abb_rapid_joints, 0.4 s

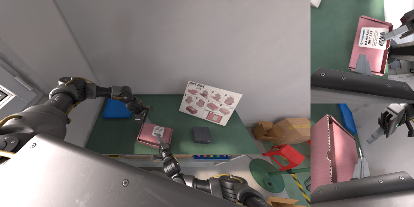R joints 22 10 -108 83 61 -16 -53, 393 83 921, 78 60 -17, 21 1 98, 0. L joints 67 41 -99 101 -47 -8 54, 461 174 950, 1 -42 -91, -100 -3 0, 0. Torso joints 936. Base. Camera 123 23 1626, 60 18 -78, 29 -96 0
T_ROB_R: MoveAbsJ [22.3,10.1,-108.4,82.5,61.0,-16.4,-53.2], vmax, fine, tool0;
T_ROB_R: g_MoveTo 0.3;
T_ROB_L: MoveAbsJ [66.6,40.7,-98.9,100.8,-47.5,-7.7,53.9], vmax, fine, tool0;
T_ROB_L: g_MoveTo 0.0;
Set_torso [935.6];
Set_base [0.0,0.0,0.0];

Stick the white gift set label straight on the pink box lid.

T_ROB_R: MoveAbsJ [20.0,5.5,-107.3,76.0,61.6,-15.9,-52.5], vmax, fine, tool0;
T_ROB_R: g_MoveTo 0.0;
T_ROB_L: MoveAbsJ [66.7,40.6,-98.9,100.8,-47.5,-7.7,54.0], vmax, fine, tool0;
